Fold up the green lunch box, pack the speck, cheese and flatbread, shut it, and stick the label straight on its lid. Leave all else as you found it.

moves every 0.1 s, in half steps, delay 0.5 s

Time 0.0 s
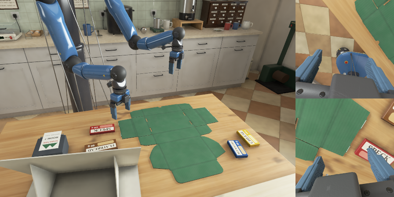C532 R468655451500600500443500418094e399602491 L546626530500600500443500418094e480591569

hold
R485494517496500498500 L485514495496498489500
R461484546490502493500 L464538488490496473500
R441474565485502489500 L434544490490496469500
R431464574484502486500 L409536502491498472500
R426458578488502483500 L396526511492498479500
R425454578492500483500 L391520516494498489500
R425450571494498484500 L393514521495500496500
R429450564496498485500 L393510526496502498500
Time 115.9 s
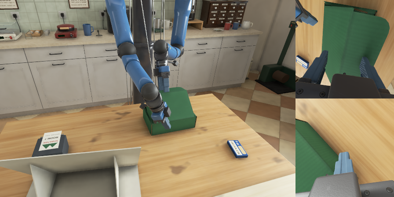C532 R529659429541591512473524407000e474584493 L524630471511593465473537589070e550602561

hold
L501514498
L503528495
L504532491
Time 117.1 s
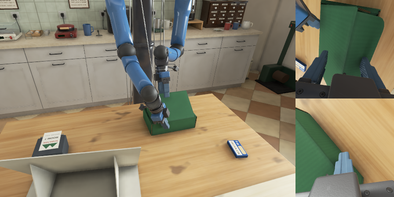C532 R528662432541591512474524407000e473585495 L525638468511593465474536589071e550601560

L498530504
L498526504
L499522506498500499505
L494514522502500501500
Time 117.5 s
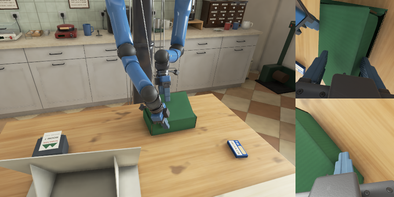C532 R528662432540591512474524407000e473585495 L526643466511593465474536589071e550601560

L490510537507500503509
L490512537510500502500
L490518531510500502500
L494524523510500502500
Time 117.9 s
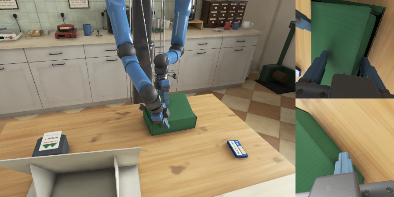C532 R528662432540591512474524407000e473585495 L525649468511593465474537589071e550602562

R500498500 L494526517510500502500
L498526510510500502500
L500522504
L501520503504500502500
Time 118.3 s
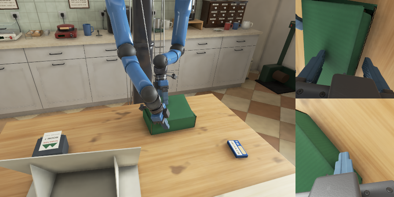C532 R528662432540591512474524407000e473585495 L524651473510594468473534590081e551602564

L501518503
hold
hold
L500502500
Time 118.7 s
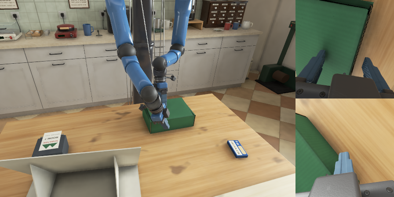C532 R528662432540591512474524407000e473585495 L523657476508596474473527592081e551602564

hold
L500500500
L500488500
R501492498500500500528 L500472500502498501460
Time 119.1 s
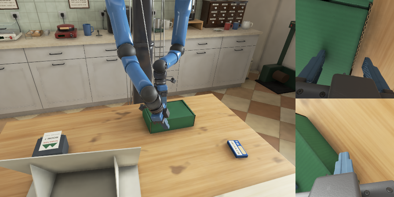C532 R528662432540591512474524407000e473585495 L523659477508596475473526593081e551602564

R503456488 L500448496502492501460
R502420477503504497500 L497428488501484503460
R480424462509524489500 L494430471499466506500
R452446451516544479500 L490440456499448511500
R428462447521554474500 L486444445499442513500
R413464445522556477500 L486444440496442514500
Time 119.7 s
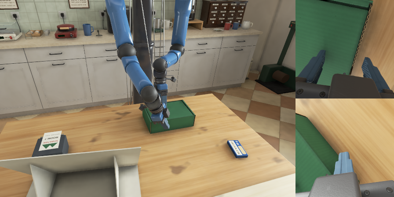C532 R528660432540591512474524407000e473585495 L523655477508597476471525592081e551602563

R403468447521556479500 L486442440496442514473
R397472450519556478500 L487440441495442515500
R391474454516556479500 L489438442495442515500
R386474456516554481500 L488436444495440515500
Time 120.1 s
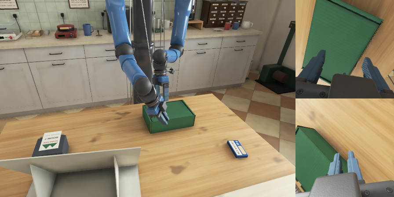C532 R521645423553585508456535417028e465586494 L521640469508597478443523579074e546600552

R382478461515552483500 L487434443495440515500
R379480462512552484500 L488432444497442516500
R376480467510552483500 L490430449499442517500
R377480472508552484500 L492434455498446514500
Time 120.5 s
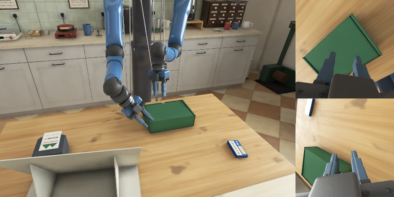C532 R498639411567574494435556449028e453588495 L518627456507597479412517545040e541594537

R377478476506550483500 L495458473498466508500
R376476482504550482500
R374476486503550484500
R373476490503548484500
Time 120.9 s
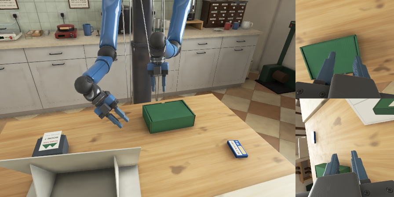C532 R472633403571565472430569483028e442590499 L515613443505598479400505501040e537585523

R371476493501548483500
R372474496499548482500
R372474500497548483500
R371472507495548482500 L500498500
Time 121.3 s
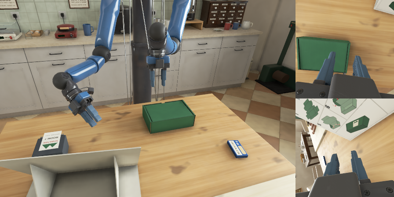C532 R443629399563558448439578513028e435592504 L514605439504598480402500480040e536582519

R371470511495548482500
R373468517494546484500
R378468521491544485500
R393472521491540487500
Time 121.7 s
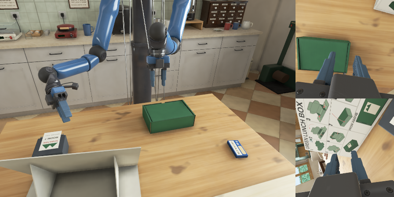C532 R414623398548550428459585532028e428592509 L514605439504598480402500481040e536582519

R437482513494524493500
R480494504
hold
R503500499500500500500
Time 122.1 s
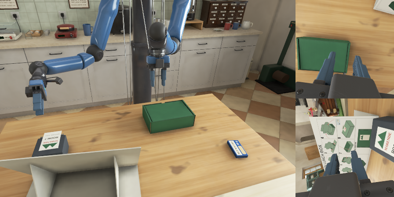C532 R386616402525541412484591539028e424593514 L514605439504598480402500481040e536582519

B499500500
B491502504
B477506511
B462509518
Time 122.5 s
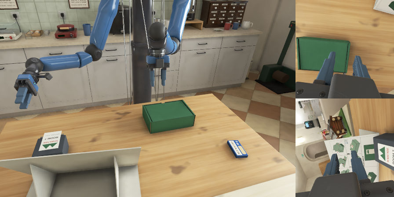C532 R374613404513537408494593537028e423593515 L514605439504598480402500481040e536582519

B453510522
B451511523
B457510520
B470507514
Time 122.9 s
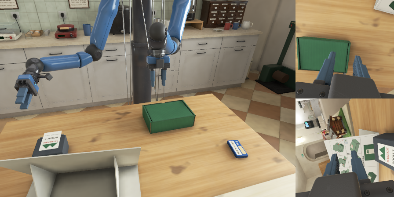C532 R376614405514538409494593537028e423593518 L515606440504598480402500480040e537582524

B487502507
hold
hold
hold
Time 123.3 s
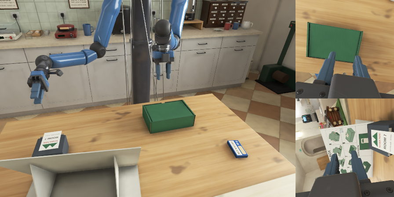C532 R386612420520537409492593536028e426593535 L523605465506598480404500473040e539582548

hold
hold
hold
hold
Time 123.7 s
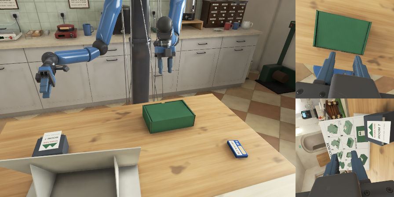C532 R389613423522537410491593536028e426593537 L524605470506598480404500472040e539582551

hold
hold
hold
R501502503 L501504503
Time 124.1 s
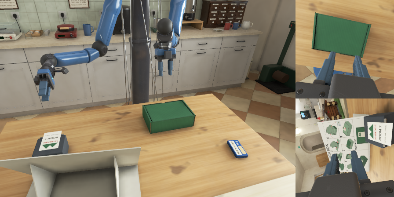C532 R389613422522537410491593536028e427593537 L525605470506598480404500472040e539582551

R500514504e500518500 L500514504e500518500
R500530504e500536500 L500530504e500534500
R500542500e500542500 L500542500e500542500
R499550497e500540500 L499550497e501542503
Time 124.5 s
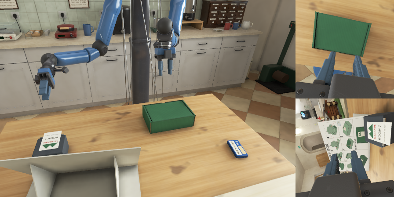C532 R389614422522537410491593536028e426593537 L525605469506598480404500472040e539582551

R499548497e500540500 L499548497e501542503
R500542500e500540500 L500544500e500542500
R501538503e500540500 L501538503e500540500
R501536503e500540500 L501538503e500540500
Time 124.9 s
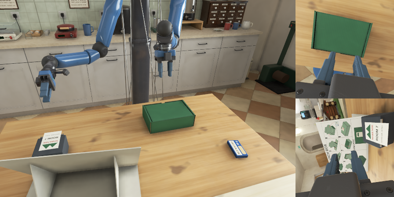C532 R389618423522537410491593536028e427599537 L525610470506598480404500472040e539588552

R500536500e500540500 L500536500e500540500
R500538500e500540500 L500538500e500540500
R500538500e500540500 L500538500e500540500
R500540500e500540500 L500540500e500540500
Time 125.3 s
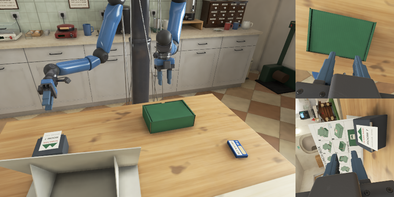C532 R389629422522537410491593536028e427608537 L525621469506598480404500472040e539597552

R500538500e500540500 L500538500e500540500
R500528500e500540500 L499528502e499538497
R500514500e500528500 L501514503e500526496
L500504500
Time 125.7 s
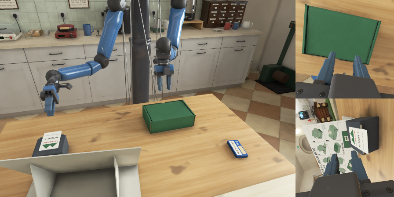C532 R389638422522537410491593536028e427617537 L525630470506598480404500472040e539606552

hold
hold
hold
hold
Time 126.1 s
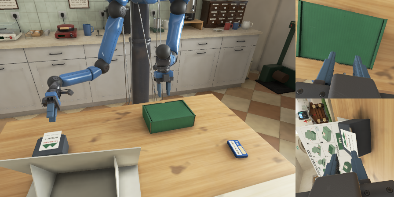C532 R389645422522537410491593536028e426625537 L525637470506598480404500472040e539614551

R506524487486498496500
R511546476473498492500
R511548472471498491500
R510538469477500494500
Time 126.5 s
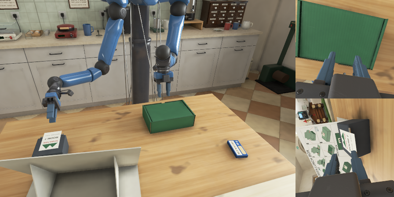C532 R389645422522537410491593536028e426625537 L525637470506598480404500472040e539614551

R511524467484502497500
R510512469490500498500
R507502481494500499500
hold
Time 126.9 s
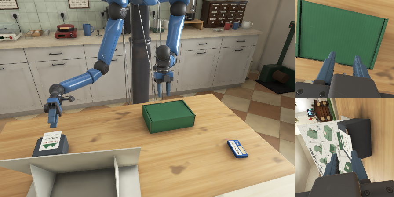C532 R390652419524524406494597524028e426624536 L525637470506598480404500472040e539614551

R500500500
R499500502500500500472
hold
hold
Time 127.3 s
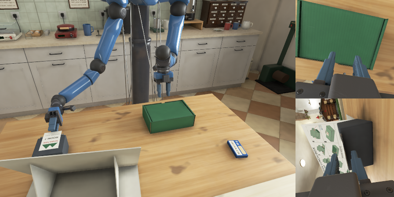C532 R392656412525512404497599512028e422619528 L525637470506598480404500472040e539614551

hold
hold
hold
hold
R500504500
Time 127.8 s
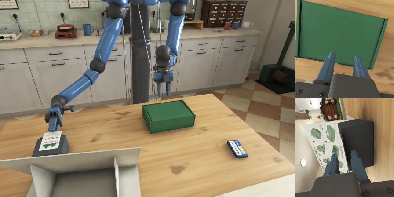C532 R392656412524512404497599512028e422619528 L525637470506598480404500472040e539614551

L500500500
hold
R500502500504500502500
R501490498514498504500
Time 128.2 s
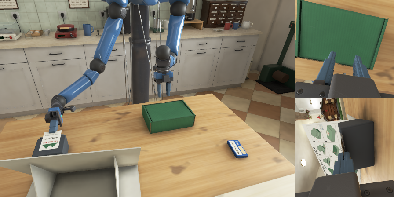C532 R392656412524512404497599511000e422619528 L525637470506598480404500472040e539614551

R502478496522498506500
R503468495523500506500
R503464495521500507500
R502456496519500507500
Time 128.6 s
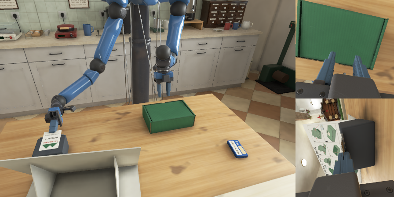C532 R392656412525512404497599511000e422619528 L525637470506598480404500472040e539614551

R502450496519500507500
R500446496517500506500
R500448496516500503500
R501470498510500502500
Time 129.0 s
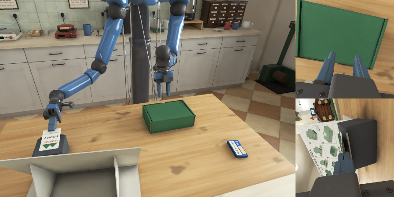C532 R393651411524527407493596527000e424621529 L525637470506598480404500472040e539614551

hold
R500498500
hold
hold
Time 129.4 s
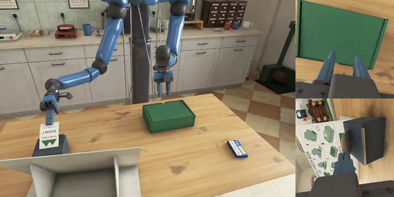C532 R393640410523541412489591540000e424620527 L525637470506598480404500472040e539614551

hold
R502500501
hold
hold
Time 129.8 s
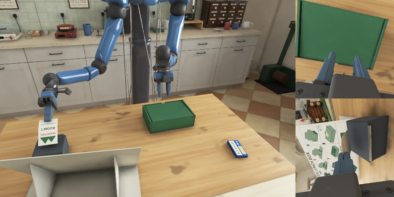C532 R393638410522544413489590543000e424619527 L525637470506598480404500472040e539614551

hold
R542500504502500501500 L494478464495496506500
R586500509505502504500 L493460429491494514500
R610500514503502508500 L506480426502498510500
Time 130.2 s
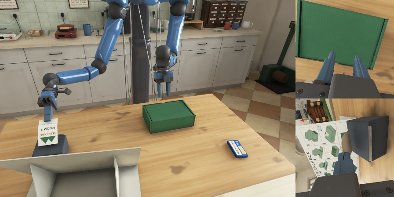C532 R393638410522544413489590542000e424620527 L525637470506598480404500472040e539614551

R616498516500504509500 L521512439512502503500
R617496523500504509500 L530534459516506499500
R613492532498504508500 L532544478516506494500
R610490540496504509500 L521530492511504496500
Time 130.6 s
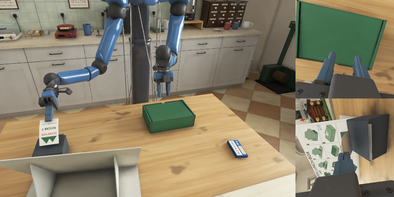C532 R396638410522544413489590543000e426621528 L524636467504598479404498471040e539612549

R609488546494504508500
R606486551491504509500
R605484555490502508500
R601484558490500508500
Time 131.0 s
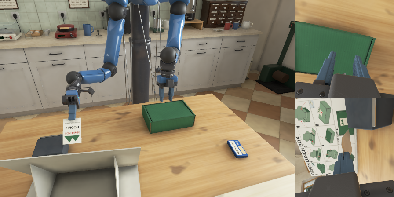C532 R425637414516547413483588545000e443630540 L528638452501599487404498472040e541599536

R599486561489498506500
R598486565489496504500
R596486569489494504500
R598490569488492501500
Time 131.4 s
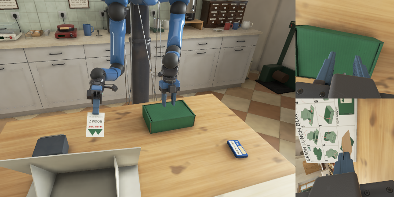C532 R446635423510545411479588542000e450633551 L530640452502599490404500473040e541598535

R597496571490492498500
R597502571494490493500
R598510569498490490500
R599524568503490488500
